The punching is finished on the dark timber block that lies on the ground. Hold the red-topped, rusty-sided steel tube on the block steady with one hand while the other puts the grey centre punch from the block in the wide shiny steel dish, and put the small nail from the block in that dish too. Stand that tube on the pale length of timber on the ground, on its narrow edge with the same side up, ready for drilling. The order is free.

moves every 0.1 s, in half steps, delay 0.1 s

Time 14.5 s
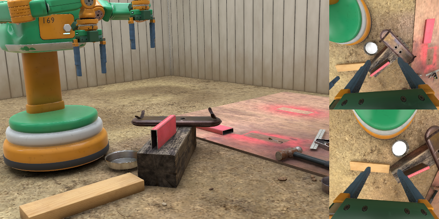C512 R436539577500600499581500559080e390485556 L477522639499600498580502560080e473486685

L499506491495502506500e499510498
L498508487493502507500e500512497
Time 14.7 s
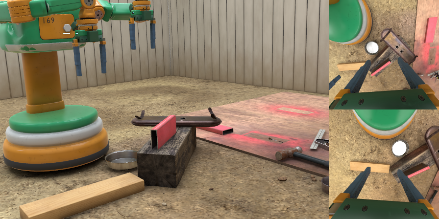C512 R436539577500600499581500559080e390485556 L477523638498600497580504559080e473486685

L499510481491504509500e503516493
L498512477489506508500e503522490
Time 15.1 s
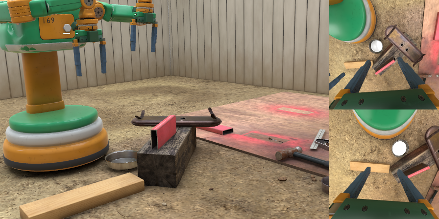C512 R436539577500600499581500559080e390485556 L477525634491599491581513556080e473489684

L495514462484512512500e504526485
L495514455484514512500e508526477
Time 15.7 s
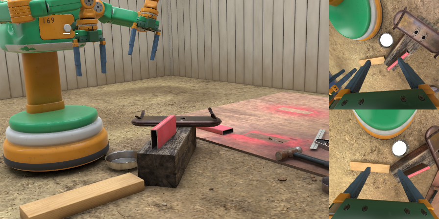C512 R436539577500600499581500559080e390485556 L476529621477595479587530539080e476496677

L491506440487526499500e515506455
L493504441488526497500e514496458
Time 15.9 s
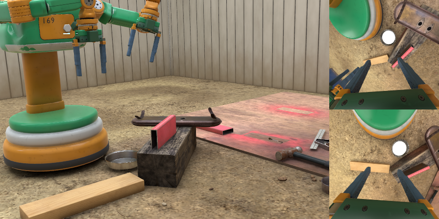C512 R436539577500600499581500559080e390485556 L475530614473594477590532529080e478497672

L496500444490528493500e516484457
L500498448495528489500e514480458
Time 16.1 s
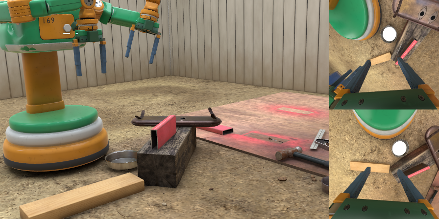C512 R436539577500600499581500559080e390485556 L474531607472593477594532516080e480496665

L505498455497526485500e513476459
L509496461497524482500e510472466
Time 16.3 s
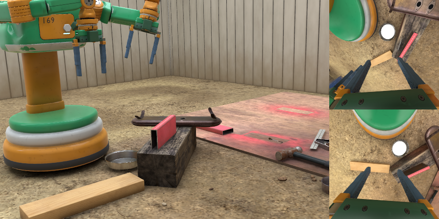C512 R436539577500600499581500559080e390485556 L475531602474594479596527506080e481494660

L513494466499522481500e508468470
L516492471499520481500e506466471
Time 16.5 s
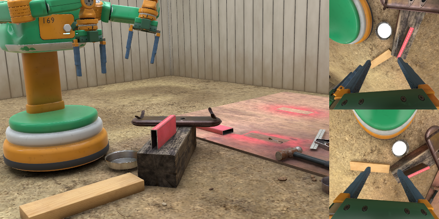C512 R436539577500600499581500559080e390485556 L476531599478596481597523500080e482492658

L521492478500516480500e504468475
L524490483500512480500e503470483
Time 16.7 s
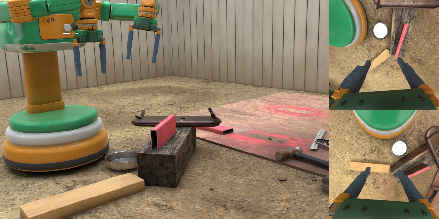C512 R436539577500600499581500559080e390485556 L478530596483597483598516493080e483489655

L525490487502510482500e503468483
L523490491503508483500e501476484
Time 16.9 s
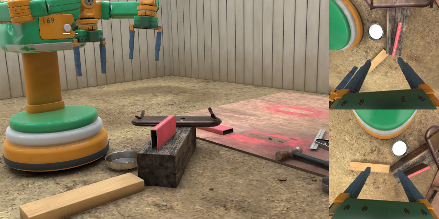C512 R436539577500600499581500559080e390485556 L480529595489598484599509489080e483485652

Re499498498 L520490493502506486500e500480490
L514492495502504489500e499482491
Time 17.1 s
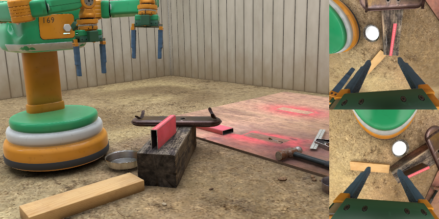C512 R436539577500600499581500559080e390485556 L483528594494599486599504486080e483482651

L509494499500504493500e499486496
L504496499e500496500
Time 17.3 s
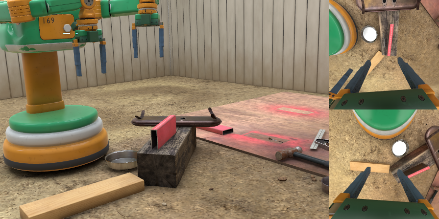C512 R436539577500600499581500559080e390485556 L484527593497599486599501484080e483480650

hold
hold
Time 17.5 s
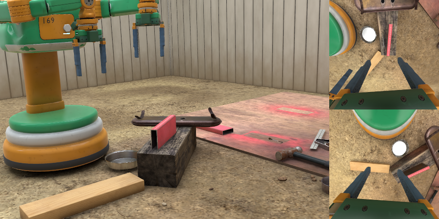C512 R436539578500600499581500559080e390485556 L485527593497599486599500484080e483480650

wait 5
L496498501
hold
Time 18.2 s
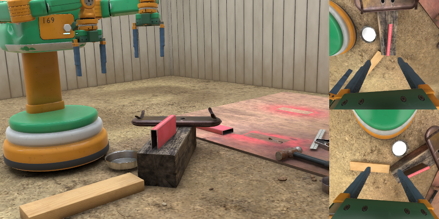C512 R436539577500600499581500559080e390485556 L485527593497599486599500484080e483480650

L498500501
L500500500
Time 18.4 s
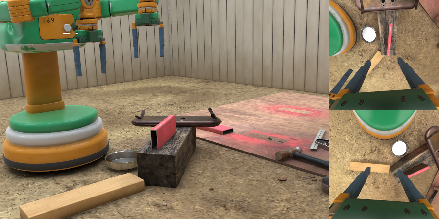C512 R436539577500600499581500559080e390485556 L484527593497599486599500484080e483480650

R509496499504506495472 L500500500502500499460
R529490496509516489500 L498498501502500499460
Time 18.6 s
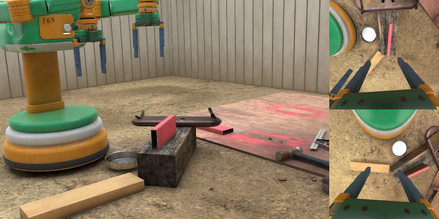C512 R436539577500600499581500559080e390485556 L485527593497599486599500484080e483480650

R546486496514524482500 L498500501500500500460
R554484496515526480500 L498500501500500500473
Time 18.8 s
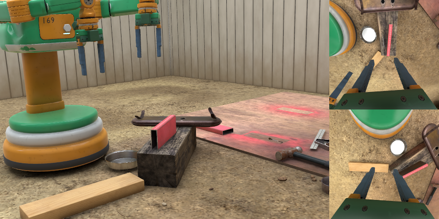C512 R440537577505600504585494553052e390485556 L484527593498599487599500484038e483480650

R556484496517526478500
R558482495517528478500
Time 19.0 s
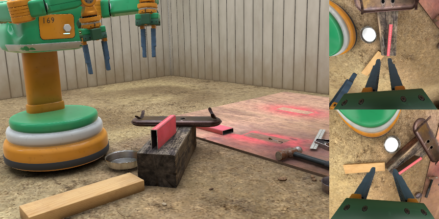C512 R444536577511599507588487546052e390485556 L485527593497599486599500484021e483480650

R557482494517528478500
R557482494517528478500
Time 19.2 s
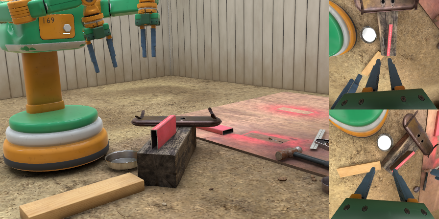C512 R450534576519598512591478536052e390485557 L484527593498599487599500484021e483480650

R557480494515528477500
R557480494515528477500 L500500500
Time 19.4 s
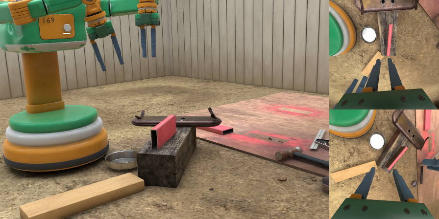C512 R457532575529594517592468523052e391486557 L484527593498599487599500484021e483480650

R557480494517528478500
R557480494517528478500
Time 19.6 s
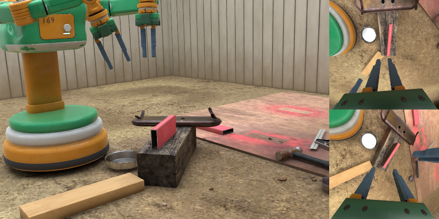C512 R462531575535592518591462515052e391486557 L485527593498599487599500484021e483480650

R557480491515528477500 L498498501499498498500
R557480491515528477500
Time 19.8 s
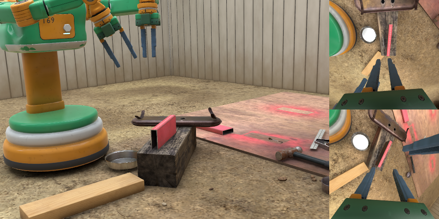C512 R468529574543588520589455503052e392487558 L485527593498599487599500484021e483480650

R556480492517528478500
R555480490517528478500 L499500498
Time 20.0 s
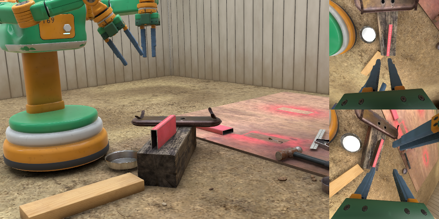C512 R474527573552583520586449492052e393488559 L485527593498599486599500485021e483480650

R541484493512522482500
R519490496
